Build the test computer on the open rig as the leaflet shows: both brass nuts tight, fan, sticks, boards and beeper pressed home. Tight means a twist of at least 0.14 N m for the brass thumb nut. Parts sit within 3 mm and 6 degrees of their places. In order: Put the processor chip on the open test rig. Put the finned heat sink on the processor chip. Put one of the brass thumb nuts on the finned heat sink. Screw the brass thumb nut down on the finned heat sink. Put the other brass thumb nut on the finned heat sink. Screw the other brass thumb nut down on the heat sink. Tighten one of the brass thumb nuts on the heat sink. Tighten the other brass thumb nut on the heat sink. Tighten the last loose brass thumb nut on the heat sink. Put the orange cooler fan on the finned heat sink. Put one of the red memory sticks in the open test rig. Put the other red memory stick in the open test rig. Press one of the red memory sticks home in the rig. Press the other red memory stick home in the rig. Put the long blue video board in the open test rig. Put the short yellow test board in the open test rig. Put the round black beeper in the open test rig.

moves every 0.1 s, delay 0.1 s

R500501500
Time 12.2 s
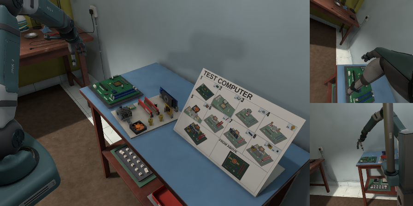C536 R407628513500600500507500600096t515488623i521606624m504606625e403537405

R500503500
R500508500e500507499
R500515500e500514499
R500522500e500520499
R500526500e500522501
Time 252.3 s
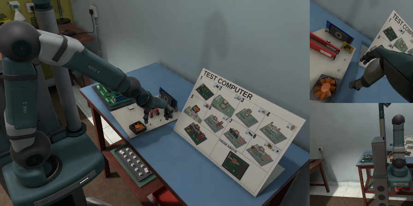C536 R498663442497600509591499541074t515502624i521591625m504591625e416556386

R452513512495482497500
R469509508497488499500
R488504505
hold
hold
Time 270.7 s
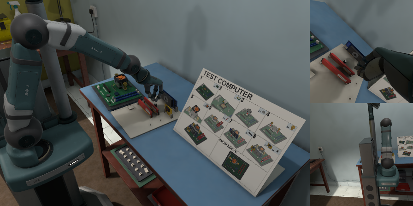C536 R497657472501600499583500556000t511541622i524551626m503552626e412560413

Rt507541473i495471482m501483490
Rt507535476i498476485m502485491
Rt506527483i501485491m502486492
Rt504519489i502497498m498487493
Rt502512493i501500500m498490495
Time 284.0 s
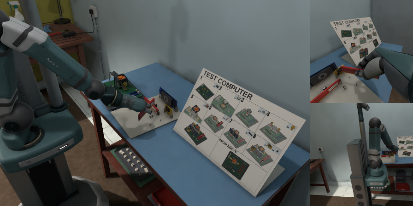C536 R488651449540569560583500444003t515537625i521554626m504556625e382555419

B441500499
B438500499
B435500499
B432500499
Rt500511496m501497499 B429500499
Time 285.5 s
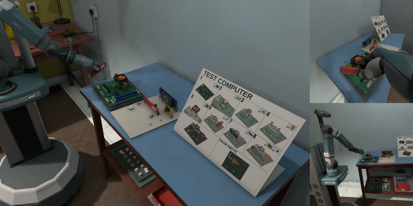C536 R420651536541569559582500443003t514537624i521554626m504556625e315555506

B433500499
B436500499
B439500499
B442500499
B447500499
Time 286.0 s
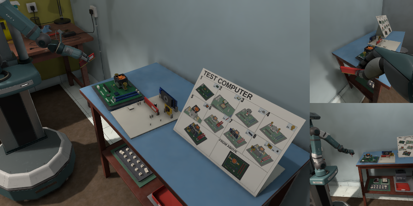C536 R400651564541569559582500443003t514537624i521554626m504556625e293555534

B451500500
B456500500
B460500500
B465500499
B470500499
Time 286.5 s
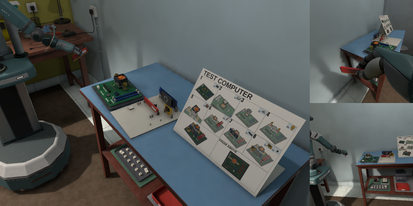C536 R385651583541569559582500443003t514537624i521554626m504556625e278555555

B476500500
B482500500
B488500500
B494500500
hold
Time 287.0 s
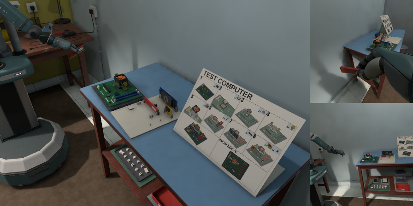C536 R379651591541569559582500443003t514537624i521554626m504556625e271555564

Rt502511496i500492497m500496498
hold
hold
R516502483500505500500
R532503466500509500500
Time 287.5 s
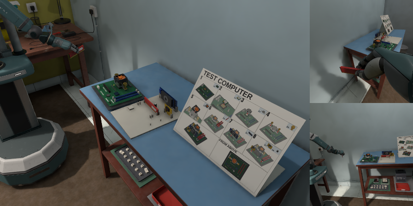C536 R381651588542569558581500441003t515537624i521553626m504556625e272556565

R540504458500510501500
R540503457500510500500
R540503456500510500500
R540504455500510500500
R540504455500509500500
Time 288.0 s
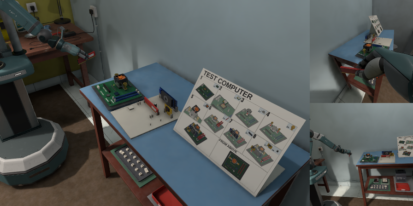C536 R400652569550570551570501429003t515537624i521553626m504556625e285558563

R540503455500508500500
R540503455500508500500
R540503455500508500500
R539503455500507500500
R539503455500507499500
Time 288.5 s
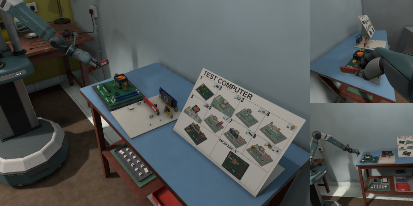C536 R424654545557570544559502419003t515537624i521553626m504556625e305567556

R540504455500507499500
R540504455500506500500
R540503455500506500500
R539503455500506500500
R539504455500505500500
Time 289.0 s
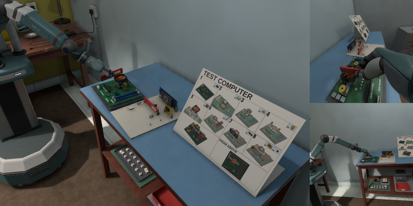C536 R443655524560570538551503414003t515537624i521553626m504556625e318578549

R538507457500505499500
R532520464500504499500
R523532474500503500500
R512525485
R503510493500501499500
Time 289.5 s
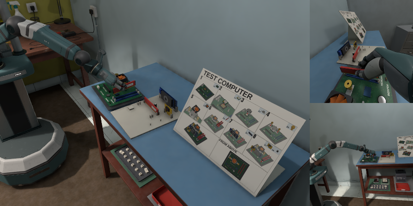C536 R460664507562570535546504411003t515537624i521553626m504556625e332598540

hold
hold
hold
hold
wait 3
R499503500502501501500
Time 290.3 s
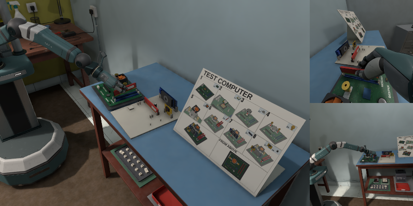C536 R460665506563570535545503411003t515537624i521553626m504556625e333600539

R498505499503502502500
R499505499
R500504500
R501504501501500500500
R500504501
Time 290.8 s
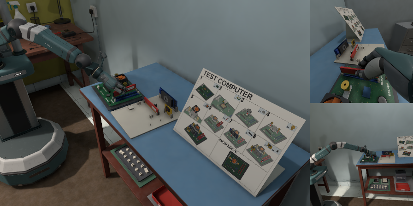C536 R460666506562570535543507410002t515537624i521553626m504556625e333601539

R498503499
R497502498500500500500
hold
R499502500
R501503501
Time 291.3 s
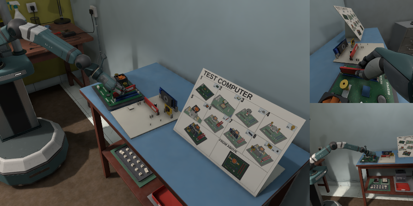C536 R459667505563570535543507410003t515537624i521553626m504556625e333601539

R501504501
R501505500
R500506500
R500506500t503511497
R499507500
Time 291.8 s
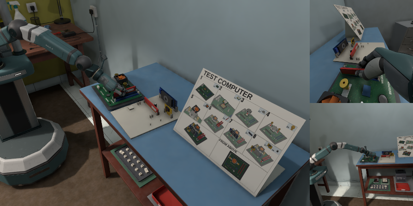C536 R459669506563569536543507410002t515537624i521553626m504556625e334602539

hold
R500506500
hold
hold
Rt500506499i500496499m500498500
Rt500501500i500499500m500499500
